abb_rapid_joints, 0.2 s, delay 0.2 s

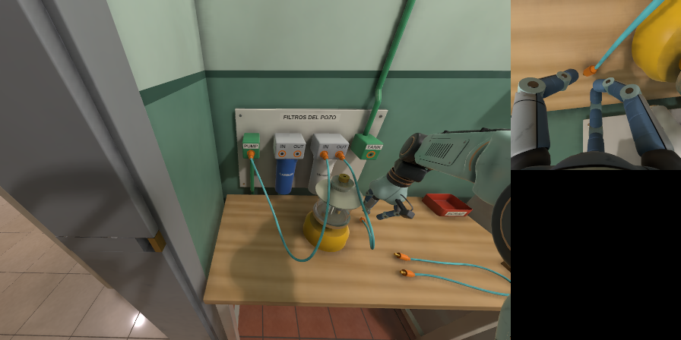R joints 23 14 85 15 64 -86, 526 -160 79, 14 10 -99, 52 84 15, 18, tips 0 -36 146, 4 1 144, -9 6 147. Torso joints 21. Base. Camera 111 213 523, 82 3 -57, 4 -100 0
MoveAbsJ [22.9,13.7,85.0,15.1,63.8,-86.2], vmax, fine, tool0;
g_MoveTo 18.1;
Set_thumb [0.0,-35.8,146.4];
Set_index [4.2,1.5,144.2];
Set_middle [-9.4,5.6,147.2];
Set_torso [21.2];
Set_base [0.0,0.0,0.0];

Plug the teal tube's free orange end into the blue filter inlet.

MoveAbsJ [19.8,14.9,87.2,10.3,55.4,-67.0], vmax, fine, tool0;
g_MoveTo 17.3;
Set_thumb [0.0,-35.9,146.4];
Set_index [3.9,2.1,144.3];
Set_middle [-8.5,5.2,146.7];
Set_base [0.1,0.1,0.0];
